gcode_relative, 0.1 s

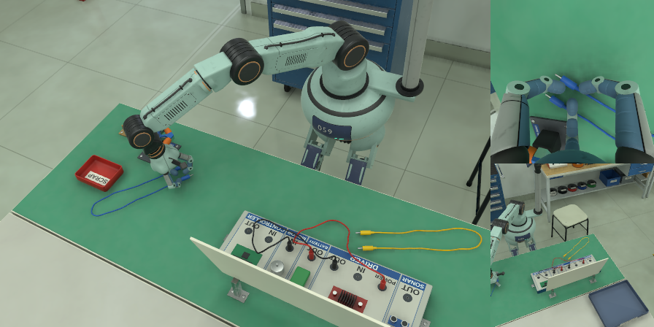R 485 -331 21, -24 19 -95, 76 -57 -31, 24, tips 0 -20 133, 17 10 132, -17 10 133. Base. Camera 1199 421 1191, -54 -38 -75, -48 87 -9

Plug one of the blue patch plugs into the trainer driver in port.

G91 G1 X0.0 Y0.3 Z-5.0 A0.0 B0.0 C0.0 S23.7
